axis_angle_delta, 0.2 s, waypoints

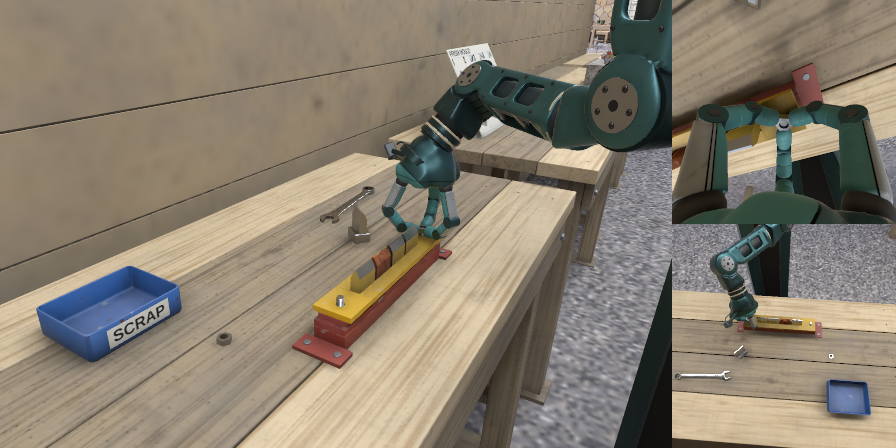R 268 -196 48, 0 0 -100, -98 -22 0, 13, tips 0 -15 136, 13 7 136, -12 7 135. Base. Camera 301 563 389, 13 -91 -40, -99 -15 1

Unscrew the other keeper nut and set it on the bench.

position: 0.0 0.0 0.0; rotation: 0.00 0.00 1.00 25.2; gripper: 1.3; thumb: 0.0 -0.1 0.0; index: 0.1 0.0 0.0; middle: 0.0 0.0 0.0
base: -0.1 0.0 0.0
